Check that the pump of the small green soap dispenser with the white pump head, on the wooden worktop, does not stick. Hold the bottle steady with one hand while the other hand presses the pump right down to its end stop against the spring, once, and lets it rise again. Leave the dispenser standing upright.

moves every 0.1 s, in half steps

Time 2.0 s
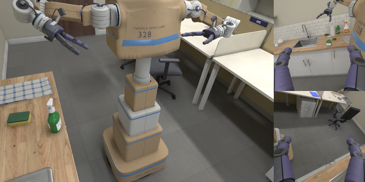C539 R452587419585550483500468405126t500426646i500574647e388572486 L577591474413507451452514587126t500575646i500426647e654605561

R502498504 L502498504
Re501486511
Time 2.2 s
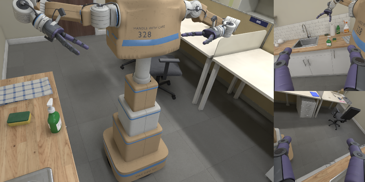C539 R452587419585550483500468405126t500426646i500574647e388572486 L577591474413507451452514587126t500575646i500426647e654605561

R499496503e504462525
Re507450530
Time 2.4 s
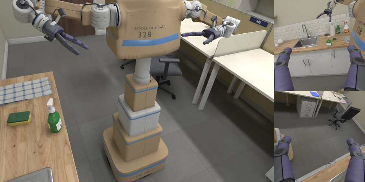C539 R452587419585550483500468405126t500426646i500574647e388568489 L577591474413507451452514587126t500575646i500426647e654605561

Re508446534 L500498504
R502498504e515442528
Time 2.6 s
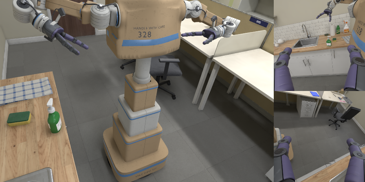C539 R452587419585550483500468405126t500426646i500574647e389562492 L577591474413507451452514587126t500575646i500426647e654605561

Re517442525
Re519442519
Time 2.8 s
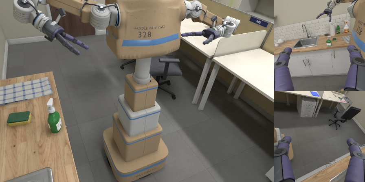C539 R452587419585550483500468405126t500426646i500574647e391556494 L577591474413507451452514587126t500575646i500426647e654605561

Re523442513
Re524442508
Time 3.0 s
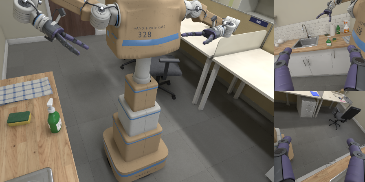C539 R452587419585550483500468405126t500426646i500574647e393549496 L577591474413507451452514587126t500575646i500426647e654605561

Re527446500
Re529446494
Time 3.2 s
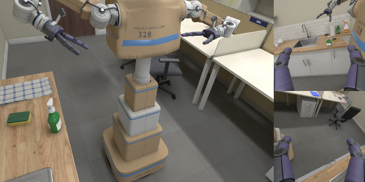C539 R452587419585550483500468405126t500426646i500574647e396543496 L577591474413507451452514587126t500575646i500426647e654605561

Re529448487
Re531450482
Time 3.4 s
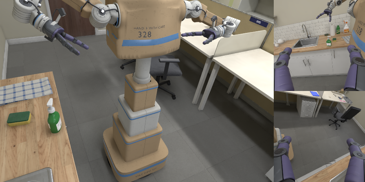C539 R452587419585550483500468405126t500426646i500574647e399538495 L577591474413507451452514587126t500575646i500426647e654605561

Re534452474
Re533456467
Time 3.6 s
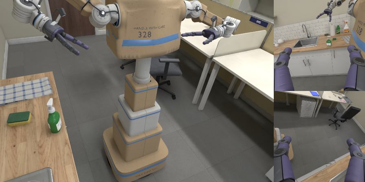C539 R452587419585550483500468405126t500426646i500574647e403533492 L577591474413507451452514587126t500575646i500426647e654605561

Re534460462
Re536464457
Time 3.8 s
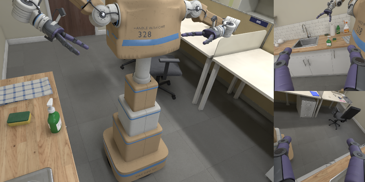C539 R452587419585550483500468405126t500426646i500574647e406528488 L577591474413507451452514587126t500575646i500426647e654605561

R501498502496496500500t500509500i500491500e528476459 L498498501t500491500i500510500
R503504501486490503500t500512500i500488500e510492472 L499500498501500497500t500488500i500512500
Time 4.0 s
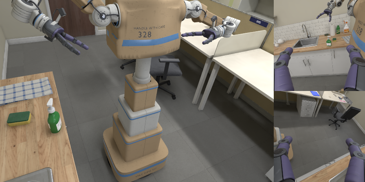C539 R452587419585551483502466406121t500431647i500568647e410525484 L577592474413507451452514587121t500569647i500432647e654605561

R506510499476480506500t500511500i500489500e495506487 L497502495503500496500t500489500i500511500
R507516496463470508500t500508499i500490499e484518490 L494504492503500496500t500492500i500511500
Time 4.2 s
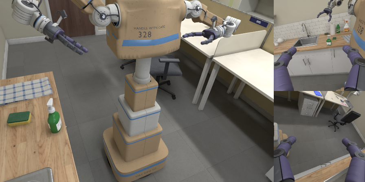C539 R453588419585551484507459409109t500437646i500562647e410525482 L577592473413509451453514587109t500563646i500438647e654605559

R509520495455464509500t500506500i500489500e483520484 L493506490502500495500t500494500i500511500
R513524495452460507500t500505500i500489500 L494506488504500494500t500495500i500511500
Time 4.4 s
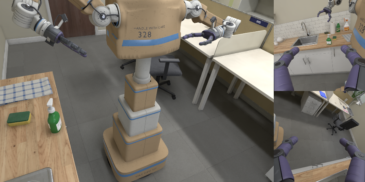C539 R454591418585551488523443421096t500442646i500554647e408527481 L575593472413511451453514587096t500558646i500446647e654606557

R516526496450458503500t500506500i500488500 L494506488505500493500t500494500i500511500
R517528498451458501500t500507500i500496500 L494508485505500493500t500493500i500511500
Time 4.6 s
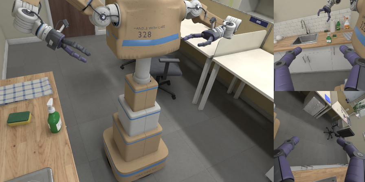C539 R455594418586550491532433433088t500444646i500549647e407529477 L575594470414513452453514587089t500556646i500450647e655606553

R516528501449458497500t500508500i500496500 L492508484504500491500t500492500i500511500
R517530502448460491500t500508500i500497500 L491510482506500490500t500492500i500511500
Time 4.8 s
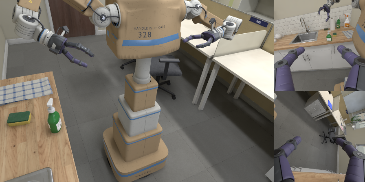C539 R458598417588547497541420457079t500451646i500547647e407531472 L574595468414518452454514588074t500549646i500459647e655606550

R517530502447462485500t500499500i500493500 L490512480508500489500t500492500i500512500
R516530505448464482500t500498500i500498500 L490512476508500489500t500492500i500512500
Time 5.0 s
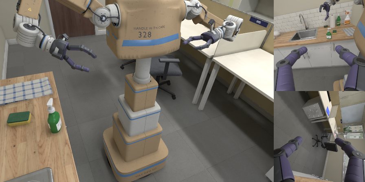C539 R459600418590543500541413473075t500453646i500544647e405536468 L573597466415521453454513588066t500546646i500464647e654606545

R515530508448468477500t500502500 L490512476508500489500t500492500i500512500
R518530509447470471500t500505500e477570460 L489514474508500489500t500490500i500513500
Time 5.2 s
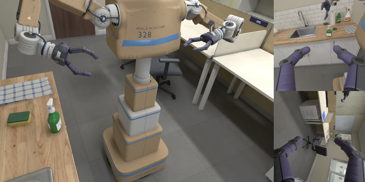C539 R461604418594533505533406500074t500452646i500544647e402542464 L572599462416527454455512589050t500539646i500472647e654606540

R516530510450476467500t500505500i500492499 L487514475507500487500t500488500i500512500
R514530511449482463500t500512499i500480497 L489514474507500487500t500488500i500506500
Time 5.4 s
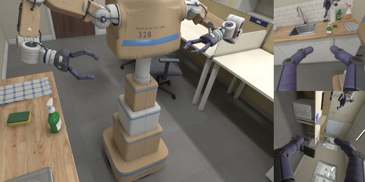C539 R463607419597523507521404520068t500455646i500540646e400550461 L570601459417532455456511589036t500532647i500480647e653605534

R513530511449490459500t500501500i500502500 L490514476509500486500t500487499i500505499
R511528512451498458500i500508501 L488514477507500487500t500492499i500503499
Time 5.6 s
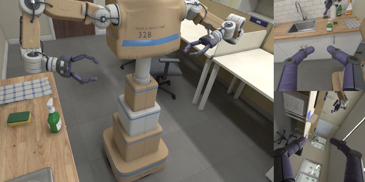C539 R464610420599509508505407537060t500459646i500536646e397561459 L569603456418537456457510589026t500524646i500481647e652604529

R508524512459504460500 L490512480506500490500t500493498i500514496
R505516509475506473500i500505500 L495508487505500493500t500495500i500501500
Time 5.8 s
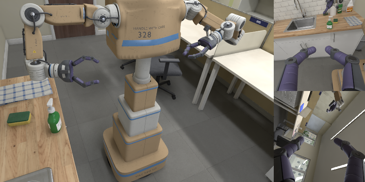C539 R464613420600496506494413549070t500456646i500543647e395572458 L568604454419540457457510590016t500520645i500488645e651603525

R503506505486506485500 L499502494
R503502505491506491500 L499500498501500497500t500499500i500499500
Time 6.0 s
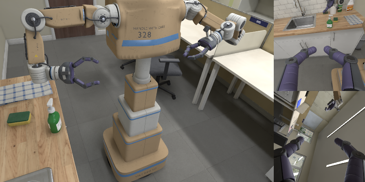C539 R464613420600492504491416553071t500456646i500544647e395576457 L568605453420541457457509590017t500518646i500485646e651602523

R503502505493506490500 L500500500501500497500t500499501i500497501
R500504504493504490500 L499500498
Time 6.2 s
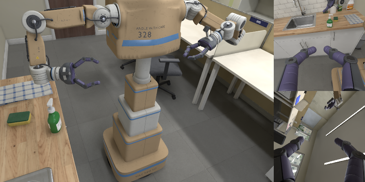C539 R465614421599489502490417555071t500456646i500544647e395578457 L568605453420542458457510590017t500518646i500485646e650602522

R499504503493504490500 L496502497501500497500
R502504504493506490500 L496502497503500496500
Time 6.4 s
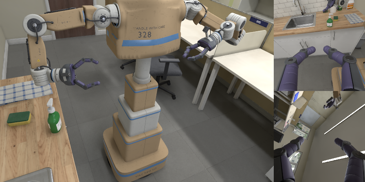C539 R464614421599485501488419558071t500456646i500544647e395582457 L567605452420543458458510590018t500517647i500483647e650601521

R506504504493504490500 L499500498
R505504504491504491500 L501500497
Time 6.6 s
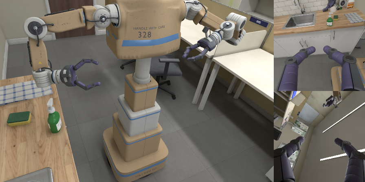C539 R465615420598482500486421560071t500456646i500544647e396584457 L567606451421544458458509590018t500517647i500483647e650601520

R500506504489512488500 L497504495503500496500
R493516504481528476500e492572549 L493508486505500493500e487490471
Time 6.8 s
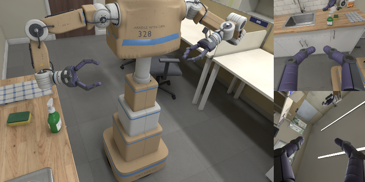C539 R465615420597477497485425564071t500456646i500544647e396587457 L567606450421546459458508590018t500517647i500483647e649600519

R483530502475544468500e489602580 L489512479506500490500e483484457
R475534499473558469500e495606595 L487518475507500487500e482486451
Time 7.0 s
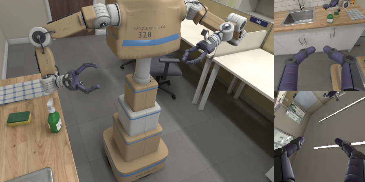C539 R463619420592465483488433573071t500456646i500544647e395598465 L566608447423550460458508591018t500517647i500483647e648599515

R476526497479562477500e504578590 L489510474507500487500
R479534498487564484500e509566588 L489514474507500487500
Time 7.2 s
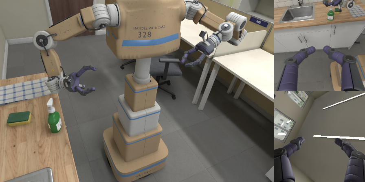C539 R460622419583456466500438579071t500456646i500544647e395606475 L564610444425554462459507591018t500517647i500483647e646597510

R477536498493566490500e513552586 L492514475507500487500
R472538499497566499500e513538581 L489514474509500486500e481466463
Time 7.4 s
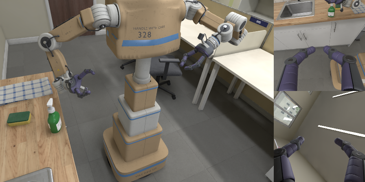C539 R457626418571453448517440578071t500456646i500544647e396612484 L563612441428559464460506591018t500517647i500483647e643595506

R470538498503564505500 L489512474508500489500e482458464
R468540499507564510500 L489514474508500489500
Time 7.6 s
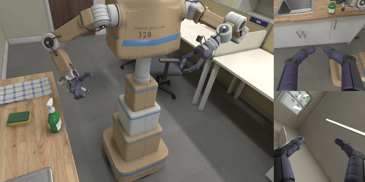C539 R453631417559455432536439571071t500456646i500544647e398615491 L562614438430563466460505592018t500517647i500483647e641591502

R467542501512564514500e514514562 L489514474507500487500
R467544506516562519500 L487514475507498487500e472468467
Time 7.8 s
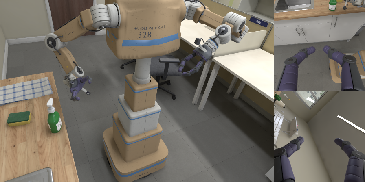C539 R449636416544462419554439558071t500456646i500544647e399617497 L561616435433567468461504592018t500517647i500483647e639588498

R464544509521560523500 L488512477505498488500e475462468
R465544511524556526500 L491512478506500490500
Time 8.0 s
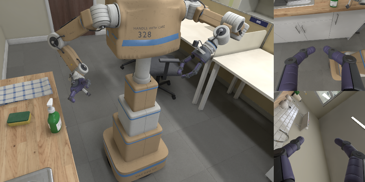C539 R445641417528472408570440540071t500456646i500544647e401618503 L559617433435570470460503592018t500517647i500483647e636584495

R463544512527554527500 L492512480506500490500
R463542515529550530500 L493510481506500490500
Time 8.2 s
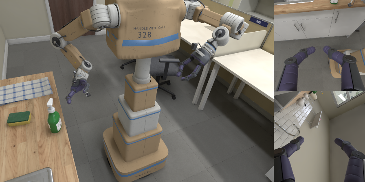C539 R440647417512483402581445519071t500456646i500544647e402619507 L559619430438573472461502592018t500517647i500483647e633582493

R463542519532548531500e528514551 L494508483504500491500
R464542523536546531500e536518553 L493508486503500492500
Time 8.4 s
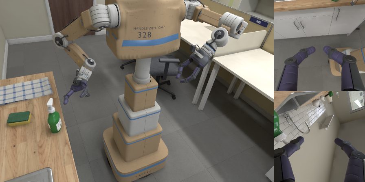C539 R436652419496496400589454499071t500456646i500544647e405620512 L558620428440575473461501592018t500517647i500483647e630580490

R465540527539544532500e544522551 L494506488504500494500
R464538530540540534500e553526551 L495506489504500494500
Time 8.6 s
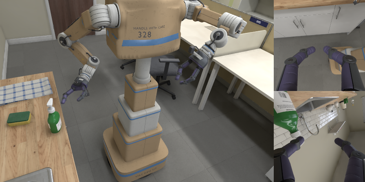C539 R431657422481508402592466479071t500456646i500544647e409622517 L557621426441577475461501592018t500517647i500483647e627578488

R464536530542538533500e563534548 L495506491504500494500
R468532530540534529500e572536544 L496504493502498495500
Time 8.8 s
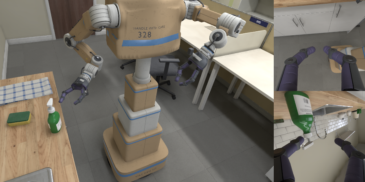C539 R427661425467519408591481463071t500456646i500544647e415625523 L557622425443579476461500592018t500517647i500483647e625577487

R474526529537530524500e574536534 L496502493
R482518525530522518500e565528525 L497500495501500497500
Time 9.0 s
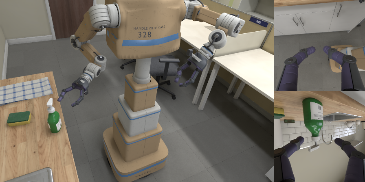C539 R425664428456527414588493453071t500456646i500544647e423629527 L556623424444579476461500592018t500517647i500483647e623576486

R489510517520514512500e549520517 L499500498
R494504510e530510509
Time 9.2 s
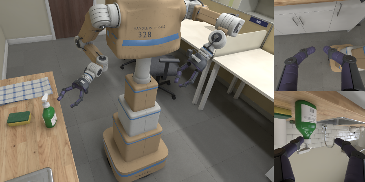C539 R423665429452530418586499450071t500456646i500544647e428631529 L556623424444580476461500592018t500517647i500483647e622576485

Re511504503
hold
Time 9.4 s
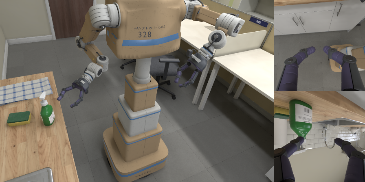C539 R423665429451531418586500449071t500456646i500544647e429631529 L556623424444580476461500592018t500517647i500483647e622576485

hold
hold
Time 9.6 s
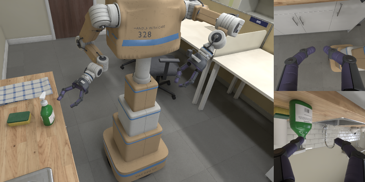C539 R423665429451531418586500449071t500456646i500544647e429631529 L556623424444580476461500592018t500517647i500483647e622576485

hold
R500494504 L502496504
